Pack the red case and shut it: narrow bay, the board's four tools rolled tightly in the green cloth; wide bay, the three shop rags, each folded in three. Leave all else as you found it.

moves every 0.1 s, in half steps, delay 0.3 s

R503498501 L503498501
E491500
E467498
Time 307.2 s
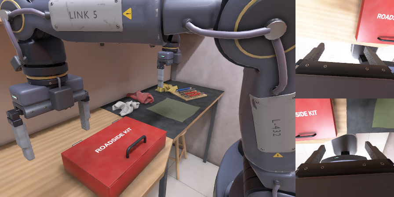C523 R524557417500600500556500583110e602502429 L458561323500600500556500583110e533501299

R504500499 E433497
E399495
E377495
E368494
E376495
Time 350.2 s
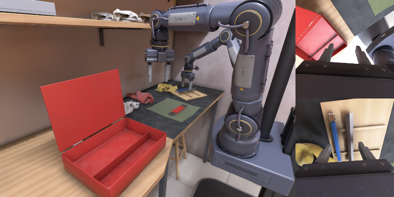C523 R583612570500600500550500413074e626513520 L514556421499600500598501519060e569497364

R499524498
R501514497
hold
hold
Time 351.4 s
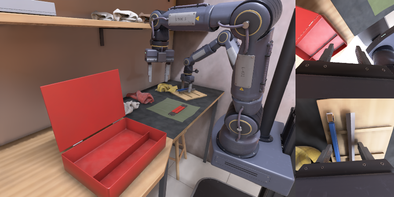C523 R582618570500600500550500414070e625515521 L514556421499600500598501519060e569497364

R501498497500500500496
hold
R502498499500500500496
hold
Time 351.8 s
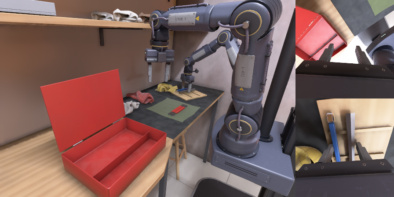C523 R583618570500600500550500414062e625515521 L514556421499600500598501519060e569497364

R502498499500500500496
hold
R501500497500500500496
hold
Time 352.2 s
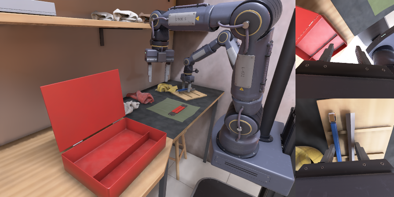C523 R583618570500600500550500414054e625515521 L514556421499600500598501519060e569497364

R500498500500500500496
hold
R502498499500500500497
hold
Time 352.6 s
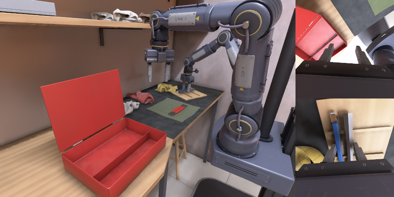C523 R583618570500600500550500414046e625515521 L514556421499600500598501519060e569497364

R502498499500500500496
hold
R502498499500500500497
hold
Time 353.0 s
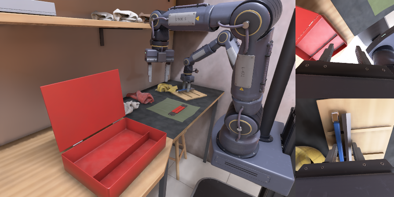C523 R582618570500600500550500414039e625515521 L514556421499600500598501519060e569497364

R502500499500500500496
hold
R501500497500500500496
hold
hold
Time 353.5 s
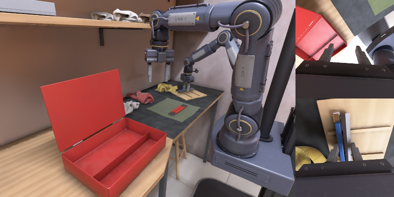C523 R583618570500600500550500414032e625515521 L514556421499600500598501519060e569497364

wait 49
R502486499
R502474499
R500464500
R498468494
R492476474501498502500
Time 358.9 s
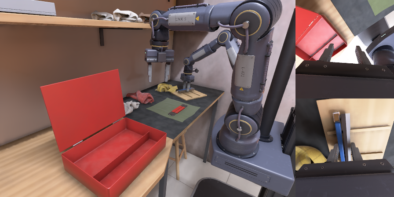C523 R583616570500600499550499414032e625515521 L514556421499600500598501519060e569497364

R485486452500494500500
R478494431502490499500
R474498421502488499500
R474498419500488500500
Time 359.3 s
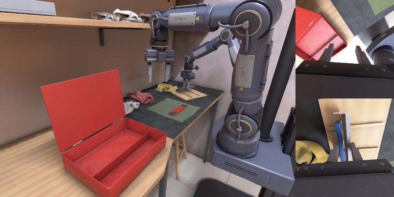C523 R581611567500600500551500414032e627512518 L514556421499600500598501519060e569497364

R473498420498490501500
R470500416498490501500
R471500418500490500500e498490482
R472500415500488500500
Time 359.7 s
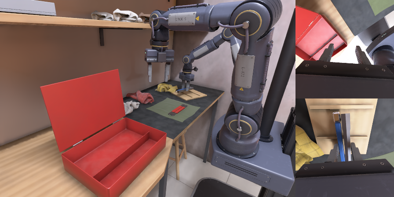C523 R576611551500600500558500419032e627507512 L514556421499600500598501519060e569497364

R473500417500488500500
R473500420500488500500
R471500418500488500500
R474500419498490501500
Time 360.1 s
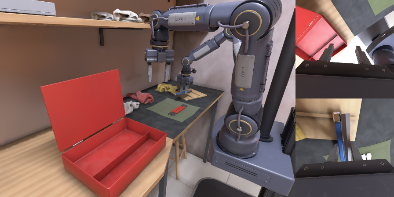C523 R570611534500600500564500423032e626505508 L514556421499600500598501519060e569497364

R473500417498490501500
R473500417500488500500
R474500419500488500500
R471500418500490500500
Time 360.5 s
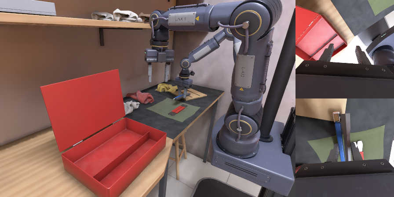C523 R564611517500600500570500429032e623503503 L514556421499600500598501519060e569497364

R474500421500490500500
R479506432500490500500
R484510451498492501500
R491516472
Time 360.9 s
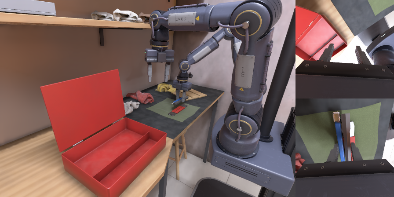C523 R557612500500600500576500434032e618503497 L514556421499600500598501519060e569497364

R498520489
R503522501
R503522501
R503522501
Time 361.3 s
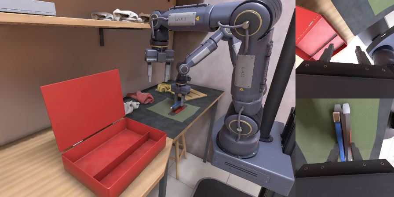C523 R554615491500600500579500438032e613503494 L514556421499600500598500519060e569497364

R503522501
R503514501
hold
hold
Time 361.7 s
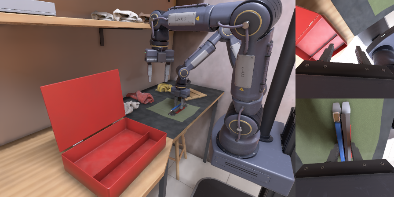C523 R554620491500600500578500438032e610505494 L514556421499600500598500519060e569497364

hold
R502502499500500500512
hold
hold
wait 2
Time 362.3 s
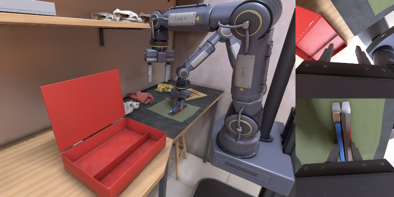C523 R554621491500600500578500438032e609506494 L514556421499600500598500519060e568497364

hold
R503496501
R503476501
R500456500e527488504
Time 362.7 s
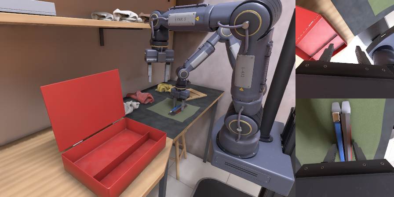C523 R554621491500600500578500438044e609506494 L514556421500600500598500519060e568497364

R500446500e531486503
R503450501e529486500
R502466499
R502486499
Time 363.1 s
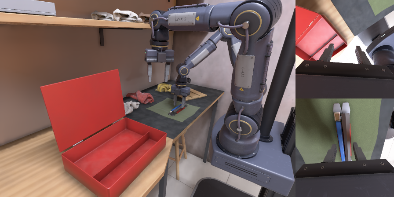C523 R554615491500600500579500438044e612504494 L514556421499600500598500519060e569497364

hold
hold
R512500504504486502500 L515516512502494503500
R523502506505472504500 L528534524503486505497
R528500505504464507500 L536542531506484506500
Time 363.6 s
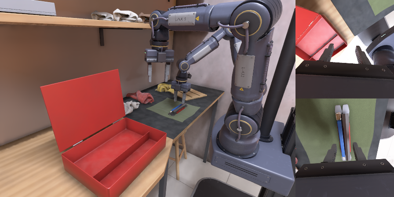C523 R554610491500600500579500438044e616502494 L514556421500600500598500519060e568497364

R526500507506464506500 L536542531506484506500
R527500508506464506500 L535542530506484506500
R529500507508464504500 L535544530506484506497
R529500507508466504500 L533542531506484506500
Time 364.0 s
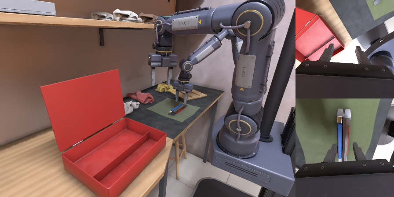C523 R558610492497600502588504452044e619501495 L518562425497600502596503527060e570497363

R526500507508466504500 L532542529508484504500
R526502507508464504500 L532542529508486504500
R528502505508464502500 L535542530508484504500
R528500505508466502500 L535542530506484506500
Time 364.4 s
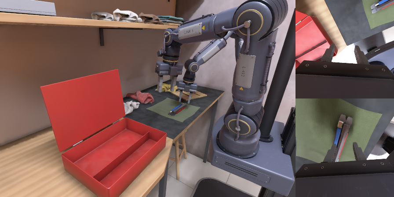C523 R563610493493600506597509477044e625499495 L525571431492600505592505538054e570496363

R526500507509466503500 L533542531508484504496
R526500507509464503500 L533542531508484504500
R529500507511464502500 L535542530508484504494
R529500507511466502500 L535542530508486504500
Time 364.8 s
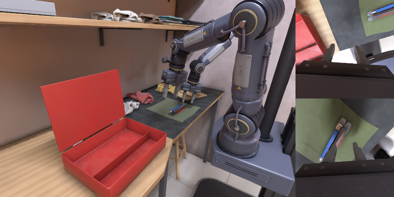C523 R569611495488599510599511503044e631498496 L531581438488599509587506549054e569496365

R528500505510466501500 L535542530508486504500
R526500507510466501500 L532542529509484503500
R526500507513466501500 L532544529509484503497
R528500505513466501500 L535544530509484503500
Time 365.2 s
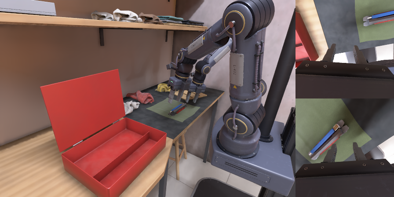C523 R573611496484598513596512526044e637497496 L537589443484598512581506558048e566496369

R528500505512464499497 L535542530509484503500
R526500507512466499500 L532540529509484503500
R526500507514466500500 L532542529509484503497
R528500505514466500500 L533542528509486503500
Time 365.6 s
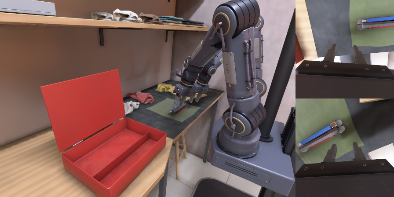C523 R579611498479596517585509553044e643496495 L545599451479596516573504568045e562497378

R526500507513470498500 L532538527509486503500
R517500503509482499500 L521524517
hold
hold
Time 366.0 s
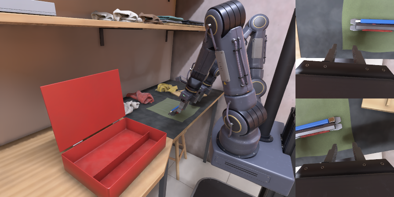C523 R585611499474595520568503573041e650496494 L551608457475595520565501576042e560497390

R501498497500500500500
hold
hold
hold
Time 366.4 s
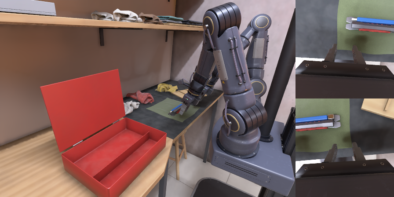C523 R587612500473594521562500578041e651496494 L554612460473594521562500578042e561498396

R500516500 L501516497
R500532500 L499532498
R500540500 L500540500
R500536500 L500536500
R502528499 L502528499
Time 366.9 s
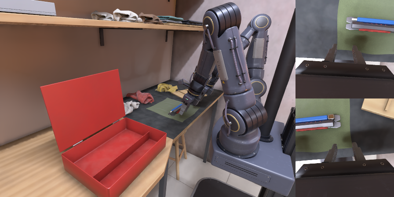C523 R587613500473594521562500578041e650496494 L554613459473594521562500578042e560498397

R502516499 L502518499
R502512499 L502512499
R501512497 L502512499
hold
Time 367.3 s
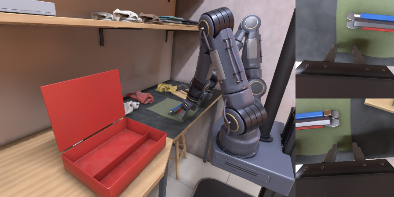C523 R586620500473594521562500578041e639497496 L553620460473594521562500578042e560500405

R502502499
hold
hold
R501502497500500500496 L500502500500500500495
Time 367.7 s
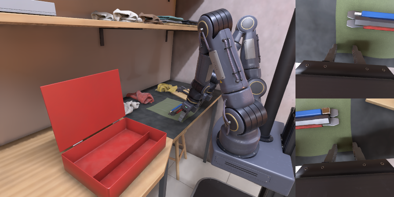C523 R586622500473594521562500578041e636497497 L554623460473594521562500578042e560501407

R498502497 L501502502
R497502495 L504502502
R496502493 L505502504500500500495
R497502495500500500496 L503502505
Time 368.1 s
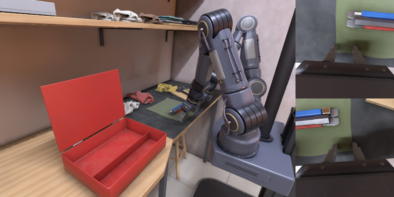C523 R586623500473594521562500578041e636497497 L554623460473594521562500578042e560501407

R497502495 L503502505500500500495
R497502495500500500496 L504502507
R496502493 L505502504500500500495
R497502495500498500496 L506502506
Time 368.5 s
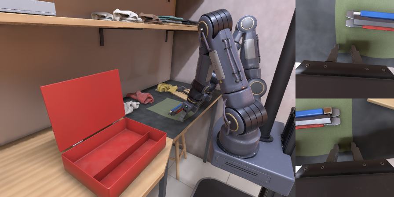C523 R586623499473594521562500578034e635498497 L554623460473594521562500578033e560501408

R496502493 L505502504502500499495
R496502493500500500496 L505502504
L502502503500500500495
R497502495500500500496 L503502505
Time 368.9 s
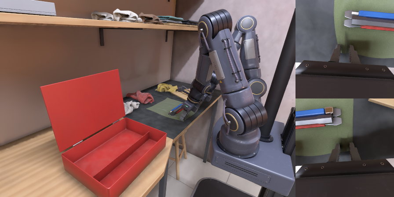C523 R585623499473594522562500578026e635498496 L555623461473594521562501578022e560501409

R496502493 L505502504500500500496
R498502497500500500496
R498502497 L501502502502500499497
R499502498498500501496 L501502502
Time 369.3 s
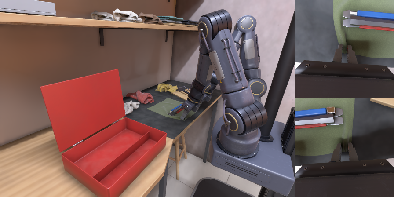C523 R585623498473594522562500578018e634498496 L555623462473594521562500578013e561501409

hold
R500502500500500500497
L500502500500500500500
R501502502500500500497
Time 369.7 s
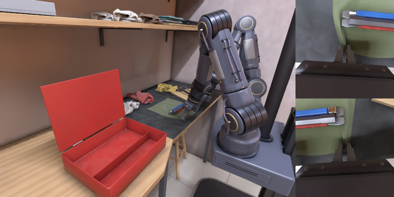C523 R584623497473594522562500578010e633498496 L556623462473594521562500578007e561501409

hold
R504502502501500497505
hold
R502502503500500500497
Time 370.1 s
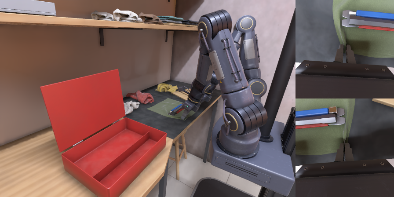C523 R584623497473594521562500579003e633498496 L556623462473594521562500578007e561501409

hold
R504502502502502499497
R503502501
hold
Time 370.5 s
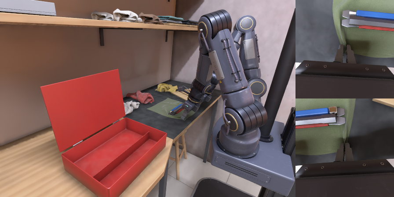C523 R584623497473594521562500579004e634498496 L556623462473594521562500578007e561501409

R503502501500500500500
L500502500
R503502501500500500505
hold
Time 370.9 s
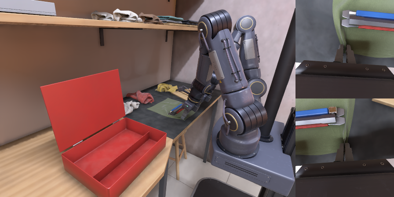C523 R584623497473594521562500578002e633498496 L556623462473594521562500578007e561501409

hold
hold
R502500503501500497500 L500500500
R502494506497502492500 L498494501494500494500
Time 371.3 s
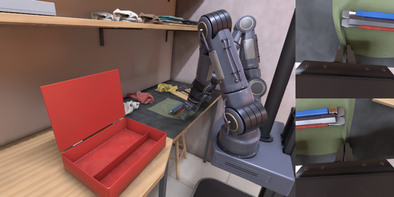C523 R584622497472594521562501579003e634498496 L556623462473594521562500578007e561501409

R500484507491502487500 L497484499489500488500
R494474506485500478500 L494476502484498480500
R492470506479500473500 L491472504479500473500
R488472508474500469500 L488472508475500471500
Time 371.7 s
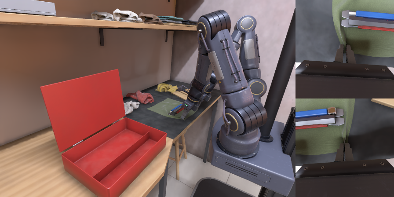C523 R584622498476595520562500578003e634498496 L555622463476595519562500578007e560502409

R485474510474500469500 L485474510474500469500
R485476513474500469500 L485476513474500469500
R485480513477500470500 L483480511477500470500
R483482514476500468500 L482482512477500470500
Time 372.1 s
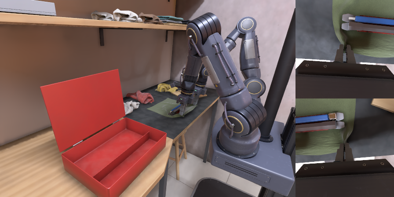C523 R582616500494600505562500578003e638499501 L553616464494600504562500579007e550505404

R480486513474500469500 L480486513477500470500
R481492515475500471500 L480492513475500471500
R483496514477500470500 L483496514475500471500
R485498513477500470500 L483498514474500469500
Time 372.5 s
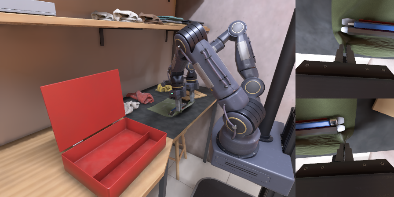C523 R578612503517598487562500578003e630504507 L550612467517598487562500579007e541512407

R485500513477498470500 L483500511477500470500
R486502512478500471500 L487502509478500471500
R489504509479500473500 L487504506478500474500
R493506507482500476500 L490508507480502477500
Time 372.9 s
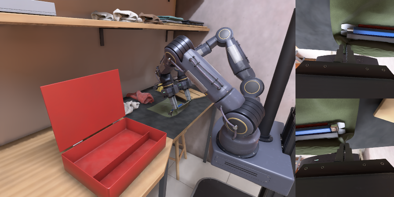C523 R574611506537588471562500578003e617512514 L546611471537588471562500579007e533523417

R493508504483500478500 L493508504483502478500
R497506502491500487500 L496504501489500488500
R500502500497500495500 L499502498
L503498498500500500500
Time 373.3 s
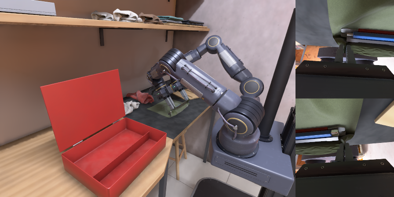C523 R571612508552574458562500578003e606524519 L543613473552574458562500578007e529536426

hold
hold
L499500498
R502498499500500500509
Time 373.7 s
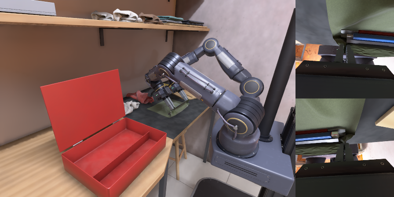C523 R571613508555571456562500578003e602528520 L543613473556571456562500579007e529541428

hold
R498498501499500498500 L499498498499500498500
R493500504497500495500 L495498503497500495500
R491500508496500493500 L490500507496500493500
R491502508494498492500 L488502508494500494500
R490500507496498493500 L490502507494500494500
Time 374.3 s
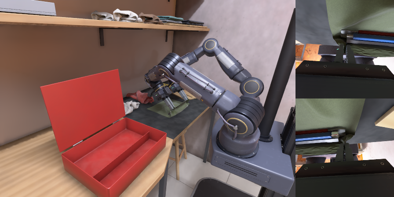C523 R570613508556570455562500578003e602528520 L542613473556570456562500579007e529541429

R492502506497500495500 L492502506497500495500
R493500504498500497500 L492500503498500497500
hold
hold
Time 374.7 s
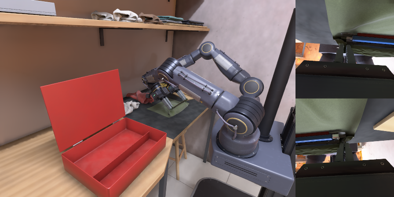C523 R568613510559565453562500579003e598533521 L540613475560565453562500579007e529547432

hold
hold
R498500501501500502511 L498500501501500502507
R497500502502500503521 L497500502502500503517
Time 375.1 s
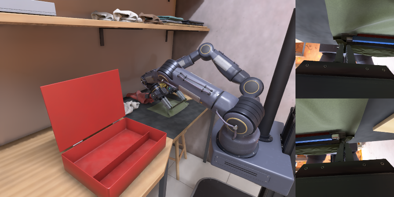C523 R567613511560564452562500578003e597535521 L539613476560564453562500579007e529549434

R494502506504500507500 L493502504503502505500
R492500506507500507523e505500504 L492500506506502508523
R487498509511500512500e508492502 L487498509511500512500
R481492515514500517504 L482492512514500517504
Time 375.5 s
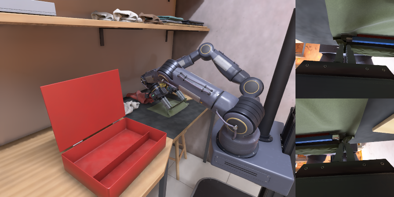C523 R567614511559566453562500578014e597535521 L538614476559566453562500579012e529549434

R476484518517500522500 L476484518517500522500
R472476519520500525504 L474476522520500525504
R468470524521500527500 L469472526522500526500e505466482
R468470524520500525500 L468470524521500524500
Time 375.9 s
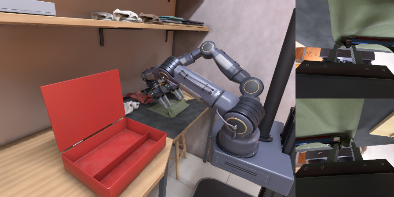C523 R563613514552575459562500578034e599532521 L535613479552575458562500578034e530545433

R480480516513500515500 L478480515513500515500
R493492504
hold
hold
